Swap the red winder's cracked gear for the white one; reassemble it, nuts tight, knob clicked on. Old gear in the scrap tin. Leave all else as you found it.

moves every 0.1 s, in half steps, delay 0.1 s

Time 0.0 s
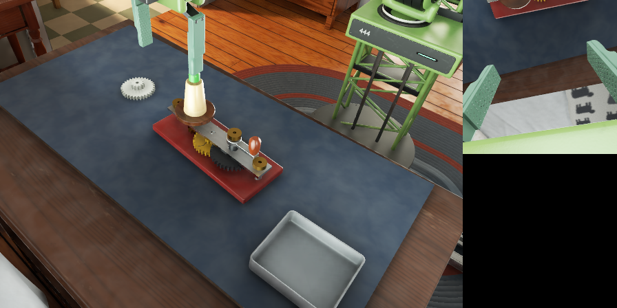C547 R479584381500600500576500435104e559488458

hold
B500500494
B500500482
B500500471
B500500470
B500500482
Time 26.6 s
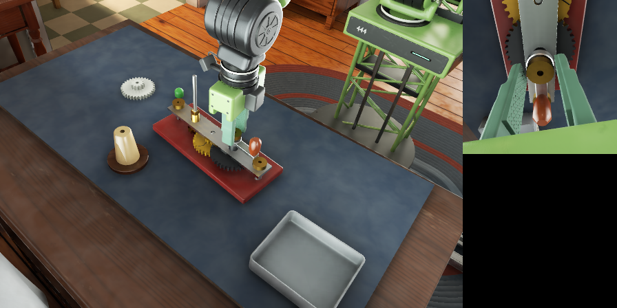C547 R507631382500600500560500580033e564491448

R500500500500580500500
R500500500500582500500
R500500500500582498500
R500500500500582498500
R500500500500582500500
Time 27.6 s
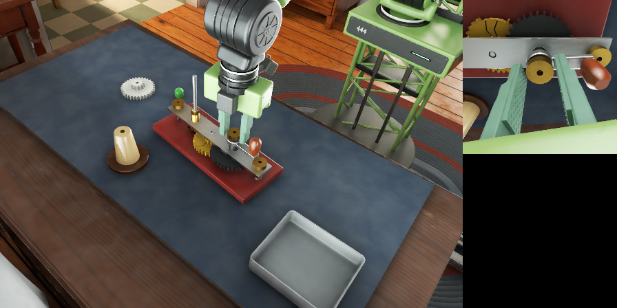C547 R507631382500600500582500443033e564491448

R500500500500582500500
R500500500500582500500
R500500500500582500500
R500500500500582500500
R500500500500582500500
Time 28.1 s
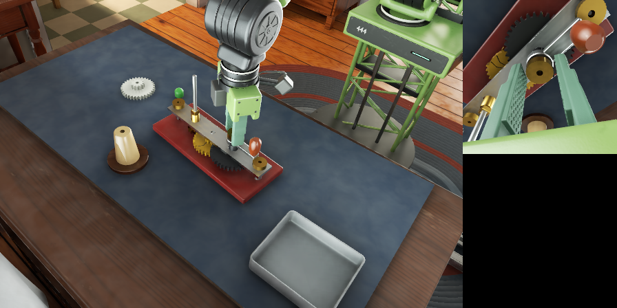C547 R507631382500600500519500402033e564491448

R500500500500580500500
R500502500500580500500
R500500500500582500500
R500498500500582500500
R500500500500582500500
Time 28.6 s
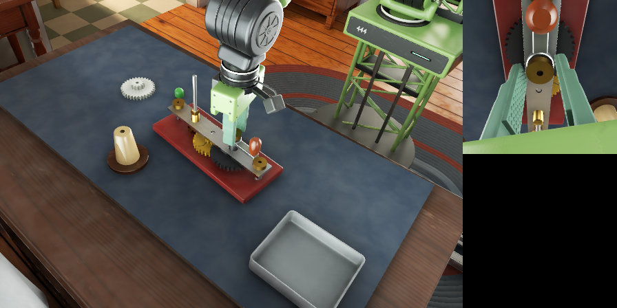C547 R507631382500600500445500416033e564491448

R500500500500582500500
R500500500500582500500
R500500500500582500500
R500500500500580500500
R500500500500560500490
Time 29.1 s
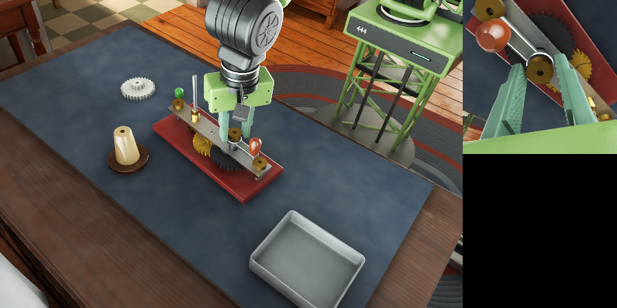C547 R507631382500600500402500479033e564491448

R500500500500500500500
R500500500500444500500
R500500500500422500500
R500500500500418500500
R500500500500418500495
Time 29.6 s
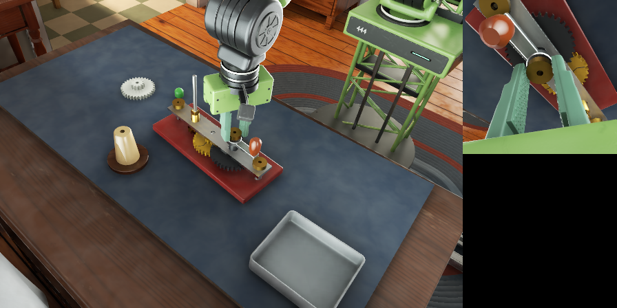C547 R507631382500600500411500455027e564491448

R500500500500418500500
R500500500500418500500
R500500500500418500500
R500500500500418500500
R500500500500418500500
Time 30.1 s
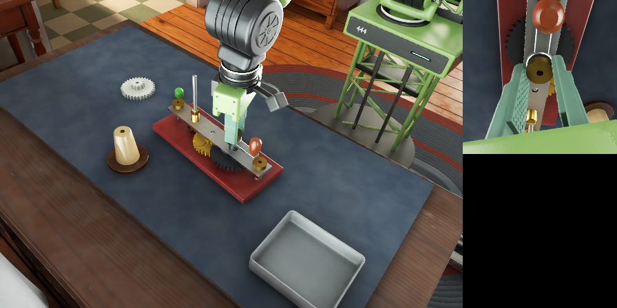C547 R507631382500600500468500405027e564491448

R500500500500418500500
R500500500500418500500
R500500500500418500500
R500500500500418500500
R500500500500418500500
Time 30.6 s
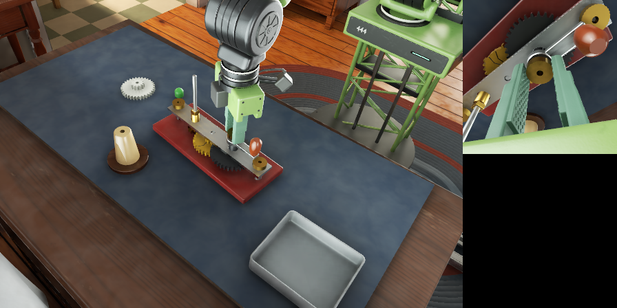C547 R507631382500600500536500407027e564491448

R500500500500418500500
R500500500500418500500
R500500500500420500500
R500500500500420500500
R500500500500418500500
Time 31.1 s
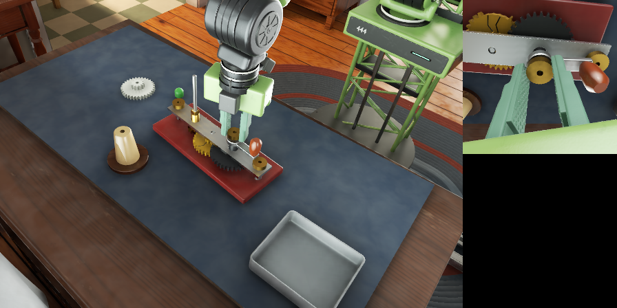C547 R507631382500600500594500465027e564491448

R500500500500418500500
R500500500500418500500
R500500500500418500500
R500500500500418500500
R500500500500418500500
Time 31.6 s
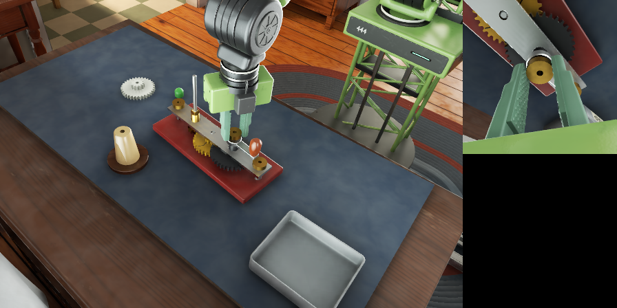C547 R507631382500600500592500540027e564491448

R500500500500418500500
R500500500500418500500
R500500500500418500500
R500500500500418500500
R500500500500418500500
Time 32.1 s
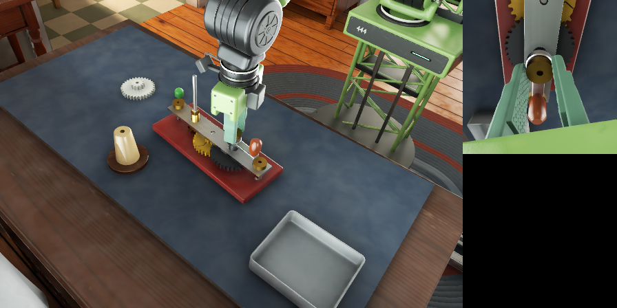C547 R507631382500600500537500593027e564491448

R500500500500420500500
R500500500500420500500
R500500500500418500500
R500500500500418500500
R500500500500450500510
